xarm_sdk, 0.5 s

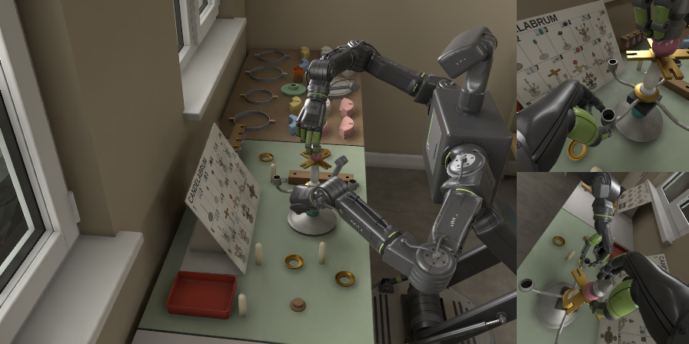R 445 53 284, 0 0 -100, 20 98 0, 38, tips 15 20 125, 24 73 126, 6 74 126, -10 40 66, -21 39 59. L 447 178 162, -18 -49 -85, -93 36 -1, 11, tips 15 -29 124, 15 -64 125, 6 -45 63, -10 -43 56, -22 -42 51. Base. Camera 418 1376 1106, 12 -81 -57, -99 -14 -2
right.set_servo_cartesian([444.9, 53.2, 284.3, -179.8, 0.1, 168.6])
right.set_gripper_position(339)
right.move_thumb(15.1, 20.0, 124.7)
right.move_index(23.6, 72.9, 125.6)
right.move_middle(6.1, 73.6, 125.6)
right.move_ring(-9.8, 39.9, 66.0)
right.move_little(-21.3, 39.4, 59.2)
left.set_servo_cartesian([447.0, 177.7, 161.7, -179.6, -31.3, -111.2])
left.set_gripper_position(94)
left.move_thumb(14.7, -28.6, 123.5)
left.move_index(15.2, -63.7, 125.2)
left.move_middle(6.4, -44.7, 62.7)
left.move_ring(-9.9, -42.7, 55.7)
left.move_little(-21.8, -41.5, 50.8)
base.move(0.0, 0.0, 0.0)

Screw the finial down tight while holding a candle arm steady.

right.set_servo_cartesian([446.0, 52.3, 283.1, -179.7, 0.0, 170.5])
right.set_gripper_position(340)
right.move_thumb(15.3, 20.2, 124.7)
right.move_index(23.6, 72.8, 125.6)
right.move_middle(6.0, 73.6, 125.7)
right.move_ring(-9.8, 39.8, 66.0)
right.move_little(-21.1, 39.4, 59.2)
left.set_servo_cartesian([447.2, 176.9, 161.3, -179.6, -31.3, -111.2])
left.set_gripper_position(0)
left.move_thumb(17.6, -41.2, 120.7)
left.move_index(17.2, -52.7, 121.9)
left.move_middle(6.4, -44.5, 62.5)
left.move_ring(-10.1, -42.2, 56.2)
left.move_little(-21.4, -41.5, 50.8)
base.move(-0.1, 0.0, 0.0)
